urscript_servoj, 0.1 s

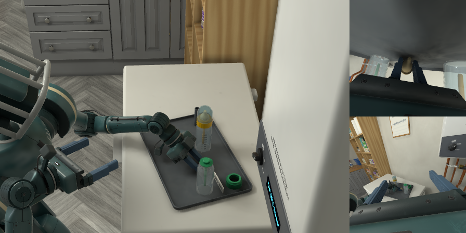R joints 76 48 -10 133 -91 71 24, 344 -121 492, 59 81 -7, 81 -58 12, 110. L joints 2 40 5 113 43 -62 -2, 514 355 22, 75 -15 -64, 22 98 2, 26. Torso joints 367. Base. Camera 731 -1030 1443, -17 74 -65, 97 23 1
servoj([1.3238, 0.8457, -0.1801, 2.3203, -1.5859, 1.2371, 0.4171]) # right
rq_move(0) # right
servoj([0.0301, 0.6936, 0.0906, 1.9643, 0.7575, -1.0819, -0.0301]) # left
rq_move(195) # left
set_torso([0.367])
set_base([0.000, 0.000, 0.0000])

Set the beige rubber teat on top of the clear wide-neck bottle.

servoj([0.1087, 0.7773, 0.0522, 1.9963, 0.7862, -1.1853, -0.0560]) # left
rq_move(198) # left
set_base([0.000, 0.000, 0.0001])
